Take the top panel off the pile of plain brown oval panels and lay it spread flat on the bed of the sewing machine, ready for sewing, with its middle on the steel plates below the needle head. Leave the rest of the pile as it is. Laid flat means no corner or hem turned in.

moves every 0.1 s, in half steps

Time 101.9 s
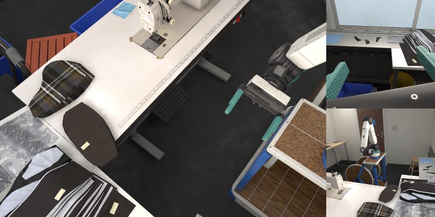C561 R548673331441513420420475555110

R500500500500500500495
R482506503502502498500
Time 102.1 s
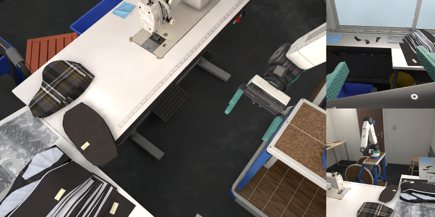C561 R548673332441513421420475555110

R456518510502508492487
R431528515503512488500
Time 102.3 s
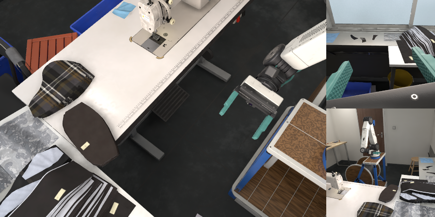C561 R542676333438516423422478558097

R411536518505514486491
R403540520505516484500
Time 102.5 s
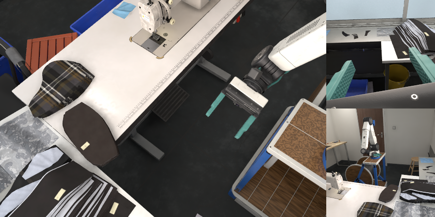C561 R531680335436521426424481562088

R401540522505518482492
R401540520505518482500
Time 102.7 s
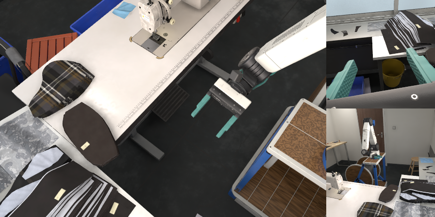C561 R520685337433527431426485566080

R399542520505518484492
R399542522505518484500
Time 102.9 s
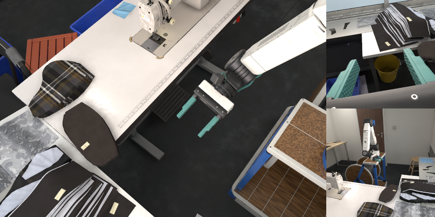C561 R509690339430533436430489570072

R401540522507518482491
R401540522507518482500
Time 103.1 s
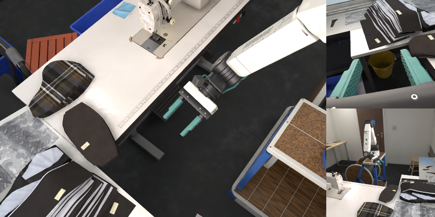C561 R498694342429539441434492574063

R401540522505518484492
R401542522505518484500
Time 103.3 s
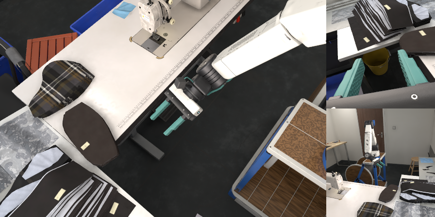C561 R486699344428545447438494579055

R401540522507518482492
R401540524507518482500
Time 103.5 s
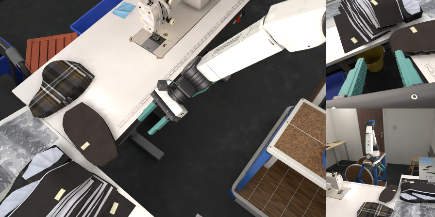C561 R475703346428551453443497582047

R401540522505518484492
R405540522505518484500
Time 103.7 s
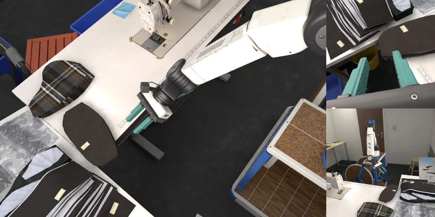C561 R464708349429556458448499586039

R409538522505516484497
R423530519505514488500
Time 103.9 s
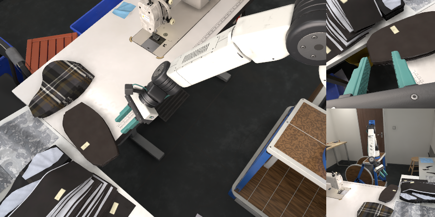C561 R455712351430561463453500588036

R443522514504510492500
R466512507504506494500
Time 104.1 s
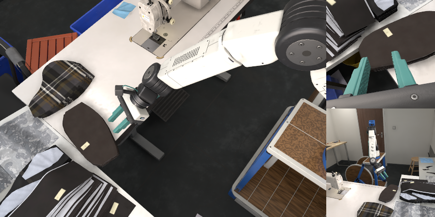C561 R449714352431564466456500590036

hold
R498498502500502500500
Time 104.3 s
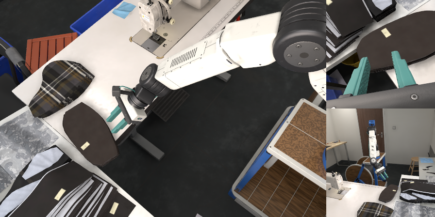C561 R448714352431565467457500590036

hold
hold
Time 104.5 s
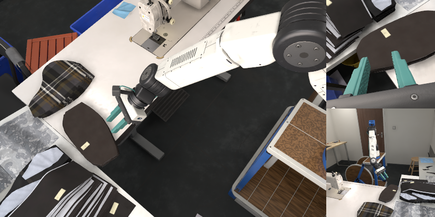C561 R448714352431565467457500590036

R488506509
R469516523500500502500
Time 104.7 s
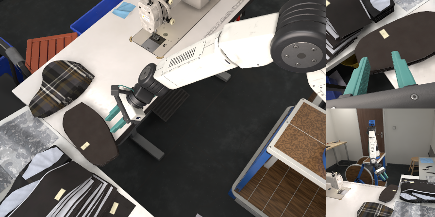C561 R446715354431564467457500590036

R449526536
R436530545498500502500
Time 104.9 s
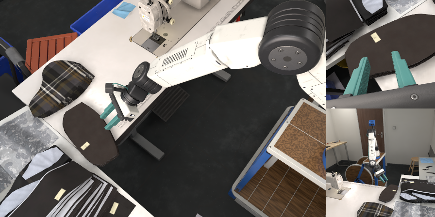C561 R440719358431564467457500590036

R430534549
R430534551500500502500
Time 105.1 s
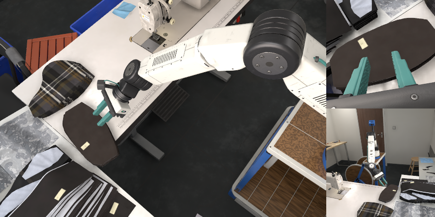C561 R432723364431563466456500590036

R430534551500500504500
R434532547
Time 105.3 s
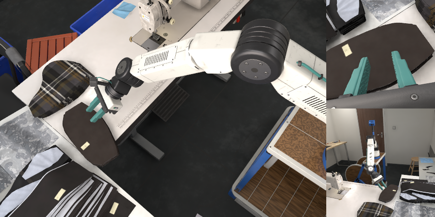C561 R424727370430563466456500590036

R447532536
R467532523498502502500
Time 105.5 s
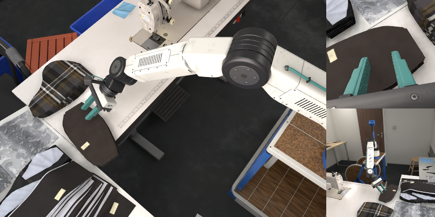C561 R420729372430563466456500590036

R484534511
R494532504500500502500
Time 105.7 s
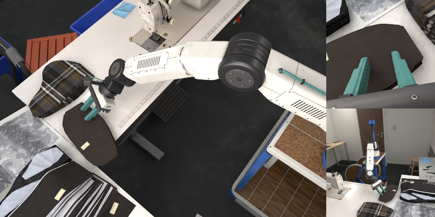C561 R418734374429562466457501590036

R500522500
R502510500
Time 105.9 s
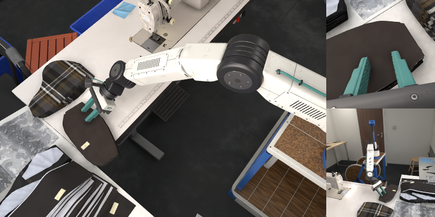C561 R418736374429562466457500590036

hold
hold
R500502500500500500464
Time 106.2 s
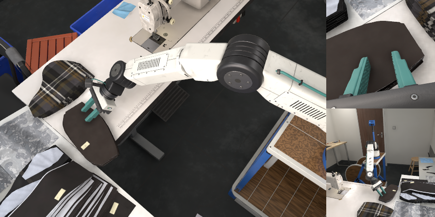C561 R418736374429561466457500590036

hold
hold
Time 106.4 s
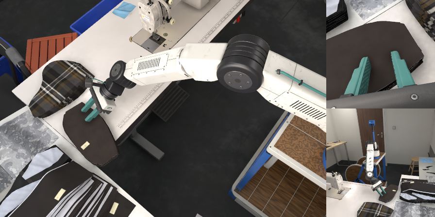C561 R418736374429561466457500590035

hold
hold
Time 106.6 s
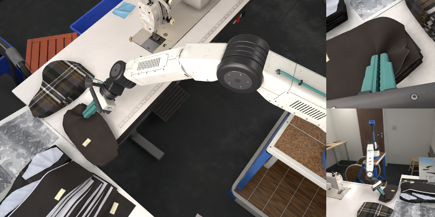C561 R418736374429561466457500590002

hold
hold
R502488502
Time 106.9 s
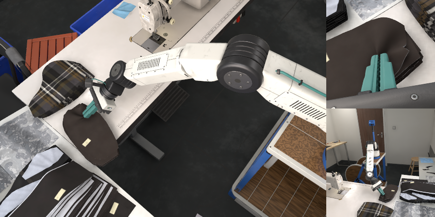C561 R418736374429561466457500590002

R506466504
R506452506
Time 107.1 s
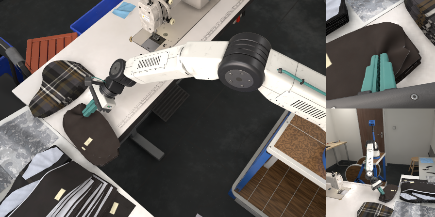C561 R418732375429561466457500590002

R506454506
R504468504
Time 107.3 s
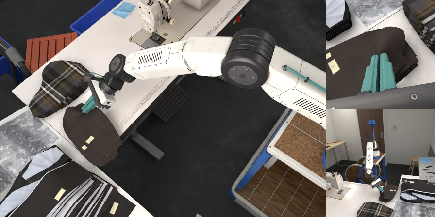C561 R419727375429561466457500590002

hold
R500498500
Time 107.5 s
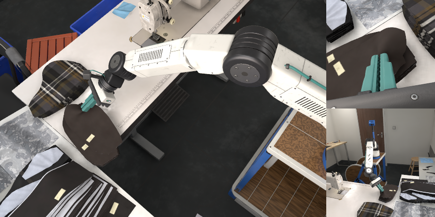C561 R419725375429561466457500590002

hold
hold
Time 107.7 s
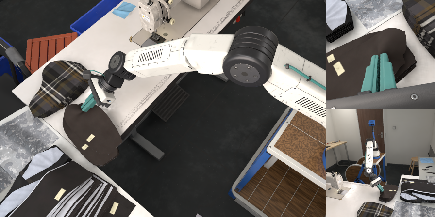C561 R419725375429561466457500590002

R512490507500502498500
R531474523500506498500
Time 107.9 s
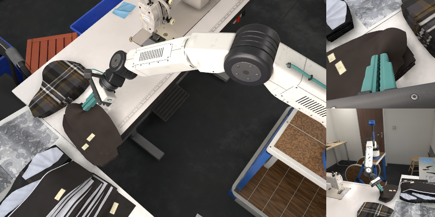C561 R421724377429562467458500591002

R552462538502510500500
R568456547502512498500
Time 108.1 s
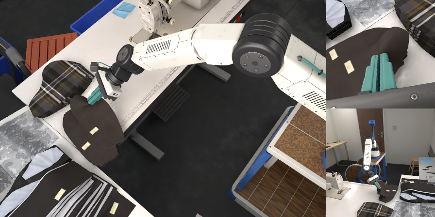C561 R428720381427562470462500592002

R578460555500514498500
R585470558500516498500
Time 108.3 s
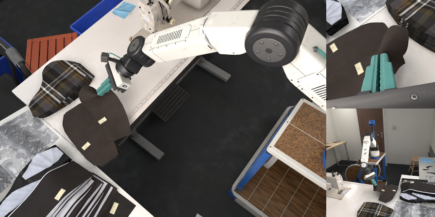C561 R437715388426562474467500595002

R587482558500518496500
R589492558502520496500
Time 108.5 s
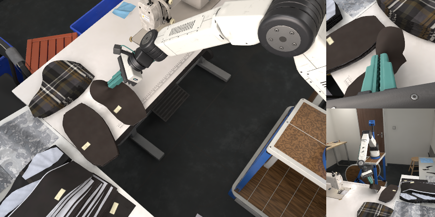C561 R446714395425563480474500597002

R587502560502520498500
R585508564500520498500
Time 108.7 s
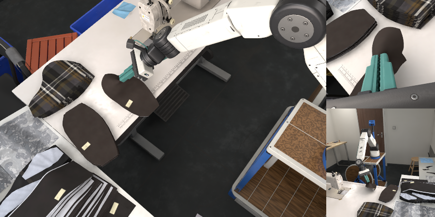C561 R456714402424564486482500598002

R579514571500522498500
R573514577500522498500
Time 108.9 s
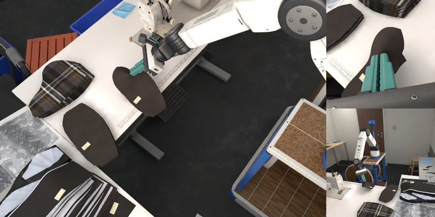C561 R465716410424564492490500600002

R568512585500524500500
R560508592500528504500
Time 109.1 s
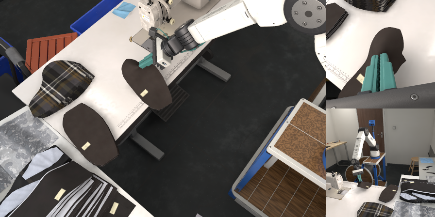C561 R472717420423564500500500600002

R552508594502532506500
R546508592502530506500
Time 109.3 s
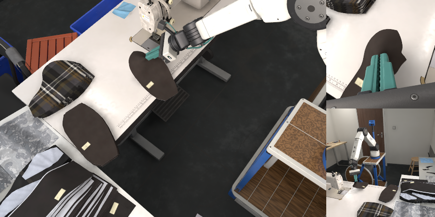C561 R478718430422562510512500599002

R535508579500524504500
R525504559500518502500
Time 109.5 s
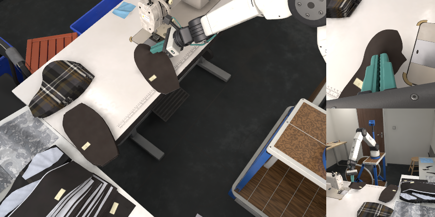C561 R481719438422561516520500598002

R513500533502510502500
hold
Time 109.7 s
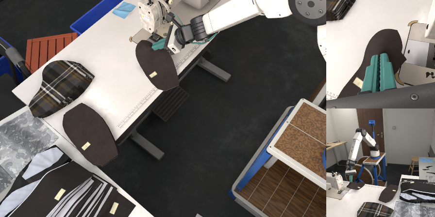C561 R483719441422560518523500597002

R500500502
hold
hold
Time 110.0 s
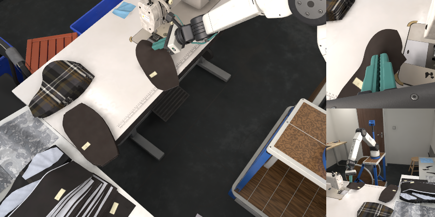C561 R483719441422560518523500597002

R500502500
R501518514500502502500
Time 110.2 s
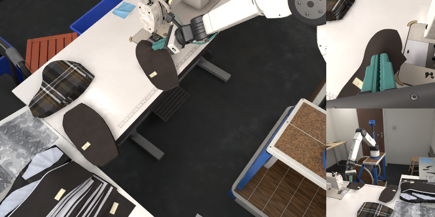C561 R483719442422560519523500597002

R501536526
R501548528500500502500
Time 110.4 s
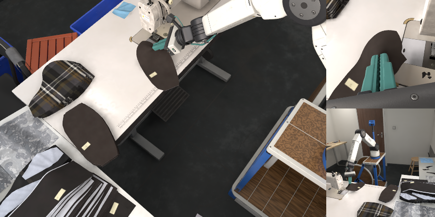C561 R483724445422559519523500597002

R501550524500500504500
R503552520
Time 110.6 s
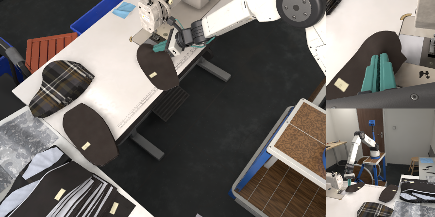C561 R483730447421558519523501597002

R503550514502500502500
R502544510506500502500
